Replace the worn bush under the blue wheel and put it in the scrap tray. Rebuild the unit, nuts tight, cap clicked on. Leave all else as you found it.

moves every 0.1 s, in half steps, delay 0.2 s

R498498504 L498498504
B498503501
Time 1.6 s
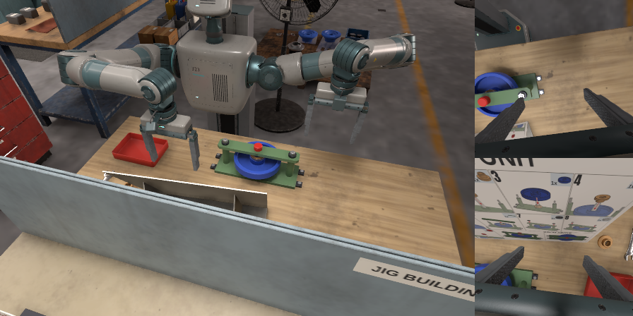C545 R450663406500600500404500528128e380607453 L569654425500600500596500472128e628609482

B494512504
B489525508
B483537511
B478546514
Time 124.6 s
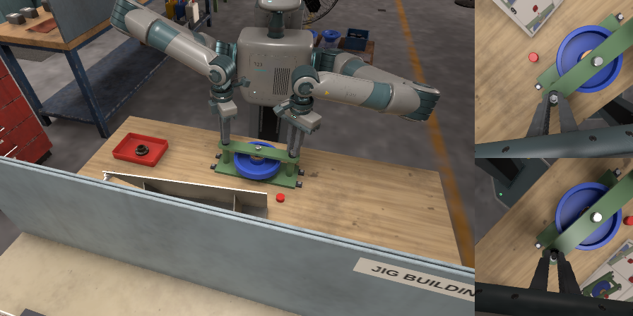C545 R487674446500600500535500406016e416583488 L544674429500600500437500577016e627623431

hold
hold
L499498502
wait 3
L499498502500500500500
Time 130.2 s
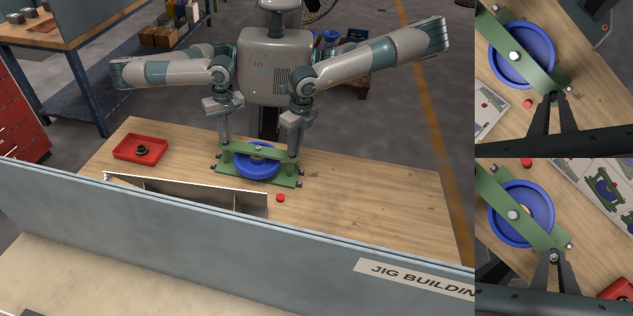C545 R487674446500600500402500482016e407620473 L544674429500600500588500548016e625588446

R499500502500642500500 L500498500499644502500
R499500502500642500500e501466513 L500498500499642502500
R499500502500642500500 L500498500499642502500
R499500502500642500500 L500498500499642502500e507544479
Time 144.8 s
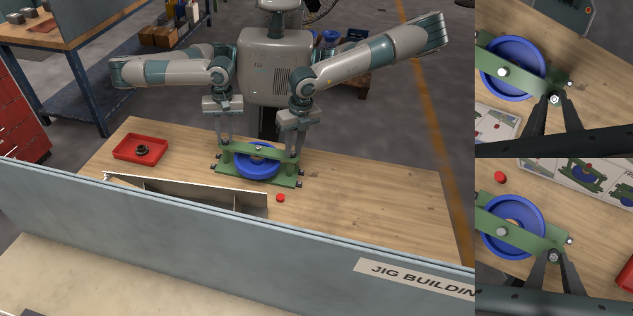C545 R486675446501600500401501487027e407621472 L544675429500600500590500544027e622581450

R501500503500430500500 L502498501500430500500
hold
L501498503500486500500
R501498503500496500473 L501498503500496500473
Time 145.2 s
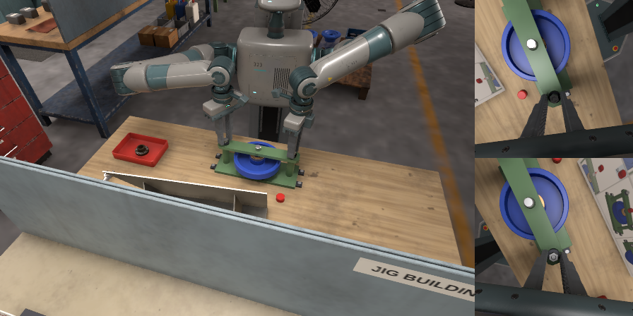C545 R486675446500600500428500430027e408626470 L544675429500600500546500589027e619575454

L501498503
R500498500
hold
R500498500500504500500 L500498500500504500500
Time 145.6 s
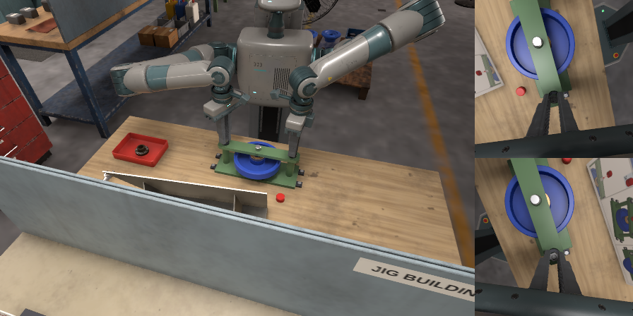C545 R486675446500600500433500426016e408626470 L544675429500600500540500592016e619574455

R500498500499536502500e498486504 L500498500500538500500e504512491
R500498500499580502500 L500498500500580500500
R500498500499618502500 L500498500499616502500
R500498500500636500500e497468512 L500498500499634502500e528554464
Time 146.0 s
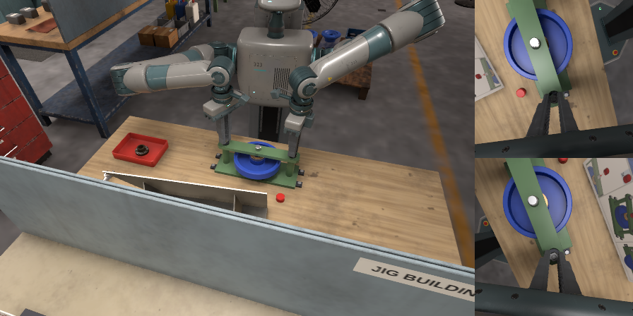C545 R487675446500600500426500432016e408626470 L544675429500600500549499587016e619574454

R500498500500642500500 L500498500499642502500
R500498500499644502500 L500498500499642502500
R498498499499644502500e499466513 L500498500499642502500e519554469
R498498499499644502500 L500498500499642502500
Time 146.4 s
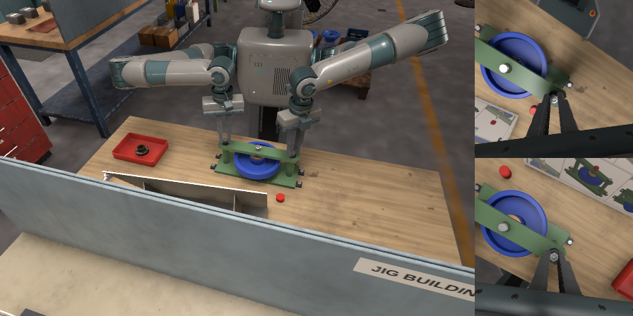C545 R487675446500600500400500500016e407621472 L544675429500600500595500532016e623582449

R498498499500644500500 L500498500499642502500
R498498499499644502500e501464513 L500498500500642500500e511550472
R498498499499644502500 L500498500500642500500
R497498501499644502500 L500498500499642502500e509544478
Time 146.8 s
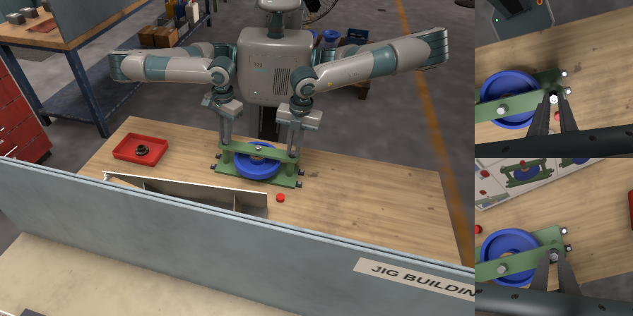C545 R487675446501600500438500578016e407614475 L544675429500600500583500445016e627592443

R497498501499644502500 L500498500499642502500
R497498501499644502500e505462513 L500498500499644502500e506542481
R497498501499644502500 L500498500499644502500
R497498501500646500500e509460515 L500498500498642499500
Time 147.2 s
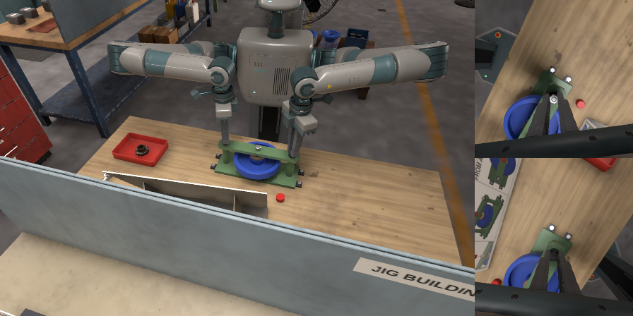C545 R487675446501600500503500600016e407610476 L544675429500600500528500404016e628598441

R497498501502646501500 L500498500499642502500
R497498503502644501500 L500498500499642502500e502540484
R497498503502644501500 L500498500499642502500
R497498503500644500500e512456518 L500498500497642501500
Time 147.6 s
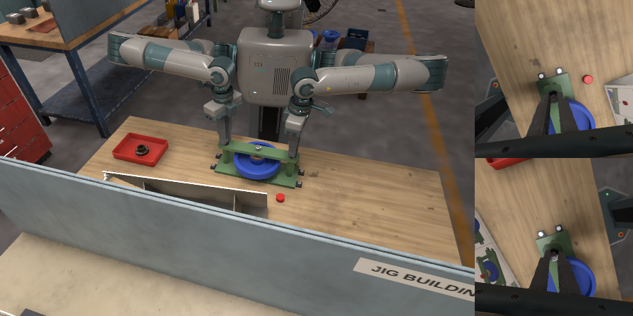C545 R487675446501600500575500566016e408603479 L544675429500600500450500413016e629605438

R498498504502644501500 L500498500497642501500e499536487
R498498504502644501500 L500498500497642501500
R498498504502644501500 L500498500499642502500
R498498504502644501500 L500498500499642502500e498536488
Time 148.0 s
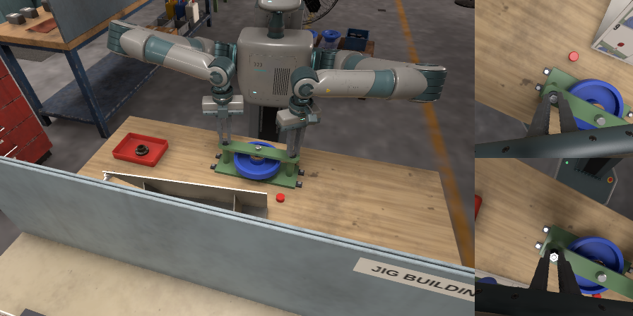C545 R487675446501600500600499492016e410597482 L544675429500600500403500476016e629611435

R498498504502644501500e525452517 L500498500499642502500
R499498502502640501500 L500498500499640502500
R499498502501606503500 L500498500499608502500
R499498502501562503500
